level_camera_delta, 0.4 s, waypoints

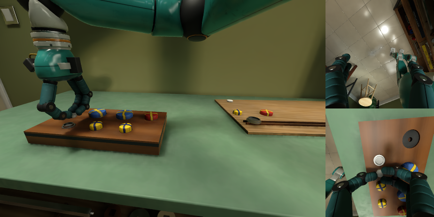R -217 132 294, 0 100 1, 14 -1 99, 6, tips 0 -13 130, 12 11 131, -12 8 131. L -436 -114 -234, 0 100 -1, 69 1 73, 126, tips 0 75 145, 12 -74 147, -12 -74 147. Base. Head -40 21. Camera 197, 0 36 93, 100 0 0

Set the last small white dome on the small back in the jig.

R495503501500500500494t500504498i500496498m500498499 L500500500 B500500500
